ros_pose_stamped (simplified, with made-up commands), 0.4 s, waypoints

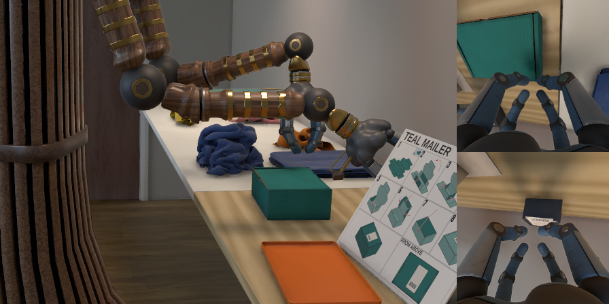R 878 -153 938, 83 3 -56, 29 83 47, 38, tips 0 -29 179, 28 0 179, 0 28 179, -29 0 179. L 614 105 939, 10 -21 -97, -81 55 -20, 29, tips 0 24 179, 25 0 178, 0 -24 179, -25 0 179. Base. Camera 615 -1854 1323, -10 97 -20, 99 11 3
right_pose: {position: {x: 0.8776, y: -0.1532, z: 0.9379}, orientation: {x: 0.246, y: 0.848, z: 0.148, w: 0.446}}
right_gripper: {position: 0.0380}
right_thumb: {thumb_x: 0.0000, thumb_y: -0.0291, thumb_z: 0.1786}
right_index: {index_x: 0.0285, index_y: 0.0001, index_z: 0.1788}
right_middle: {middle_x: 0.0001, middle_y: 0.0284, middle_z: 0.1790}
right_ring: {ring_x: -0.0286, ring_y: 0.0004, ring_z: 0.1786}
left_pose: {position: {x: 0.6139, y: 0.1052, z: 0.9388}, orientation: {x: 0.461, y: -0.880, z: 0.116, w: 0.007}}
left_gripper: {position: 0.0288}
left_thumb: {thumb_x: 0.0000, thumb_y: 0.0244, thumb_z: 0.1790}
left_index: {index_x: 0.0245, index_y: -0.0001, index_z: 0.1784}
left_middle: {middle_x: 0.0003, middle_y: -0.0240, middle_z: 0.1787}
left_ring: {ring_x: -0.0248, ring_y: 0.0000, ring_z: 0.1786}
base: {forward: 0.0000, left: 0.0000, turn_left: 0.000}

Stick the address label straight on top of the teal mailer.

right_pose: {position: {x: 0.8937, y: -0.1461, z: 0.8939}, orientation: {x: 0.251, y: 0.844, z: 0.150, w: 0.450}}
right_gripper: {position: 0.0386}
right_thumb: {thumb_x: 0.0000, thumb_y: -0.0296, thumb_z: 0.1793}
right_index: {index_x: 0.0288, index_y: 0.0000, index_z: 0.1789}
right_middle: {middle_x: 0.0001, middle_y: 0.0283, middle_z: 0.1791}
right_ring: {ring_x: -0.0287, ring_y: 0.0004, ring_z: 0.1786}
left_pose: {position: {x: 0.6142, y: 0.1052, z: 0.9386}, orientation: {x: 0.462, y: -0.879, z: 0.116, w: 0.007}}
left_gripper: {position: 0.0291}
left_thumb: {thumb_x: 0.0000, thumb_y: 0.0252, thumb_z: 0.1783}
left_index: {index_x: 0.0249, index_y: -0.0001, index_z: 0.1786}
left_middle: {middle_x: 0.0003, middle_y: -0.0244, middle_z: 0.1788}
left_ring: {ring_x: -0.0252, ring_y: 0.0000, ring_z: 0.1787}
base: {forward: -0.0001, left: 0.0000, turn_left: 0.000}
